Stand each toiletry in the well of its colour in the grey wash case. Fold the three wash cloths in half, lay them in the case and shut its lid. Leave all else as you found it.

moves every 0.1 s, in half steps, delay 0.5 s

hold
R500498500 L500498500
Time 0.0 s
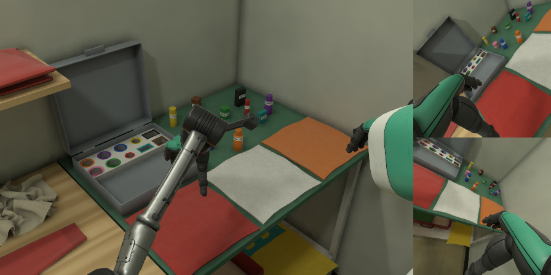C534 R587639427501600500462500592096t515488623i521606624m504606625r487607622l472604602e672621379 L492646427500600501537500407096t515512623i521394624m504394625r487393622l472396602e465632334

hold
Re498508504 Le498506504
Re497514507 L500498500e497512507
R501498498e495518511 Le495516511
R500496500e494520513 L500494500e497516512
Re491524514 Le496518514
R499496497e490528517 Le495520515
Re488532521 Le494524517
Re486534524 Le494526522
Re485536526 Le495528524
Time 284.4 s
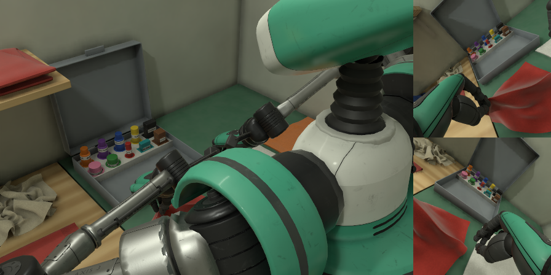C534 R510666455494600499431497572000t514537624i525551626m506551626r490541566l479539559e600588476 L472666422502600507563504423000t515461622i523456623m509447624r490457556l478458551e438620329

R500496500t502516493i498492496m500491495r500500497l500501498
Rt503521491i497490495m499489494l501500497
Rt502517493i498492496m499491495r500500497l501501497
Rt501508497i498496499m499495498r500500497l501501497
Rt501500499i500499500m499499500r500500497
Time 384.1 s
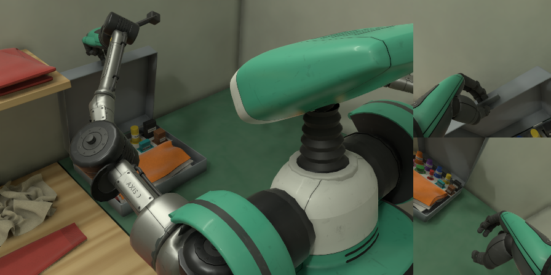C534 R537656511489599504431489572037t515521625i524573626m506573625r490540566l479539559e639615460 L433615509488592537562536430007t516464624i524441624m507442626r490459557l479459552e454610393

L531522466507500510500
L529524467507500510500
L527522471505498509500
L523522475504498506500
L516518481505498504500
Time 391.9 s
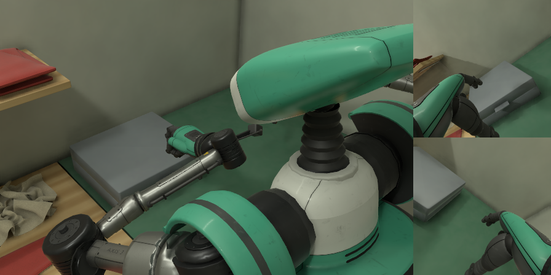C534 R537656511489599504431489572096t515488623i524606624m506606626r490540566l479539559e639615460 L486652451478591536558542430096t515512623i524394624m506393625r490460566l479461560e443644372

hold
hold
hold
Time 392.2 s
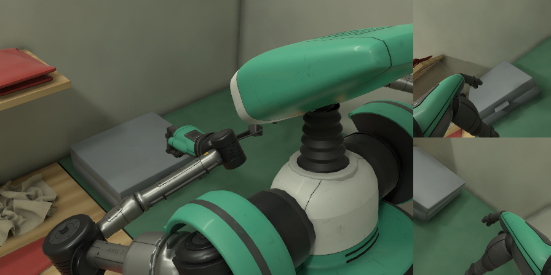C534 R537656511489599504431489572096t515488623i524606624m506606626r490540566l479539559e639615460 L486652451477591536558542430096t515512623i524394624m506393625r490460566l479461560e443644371

hold
hold
hold
hold
hold
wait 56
done
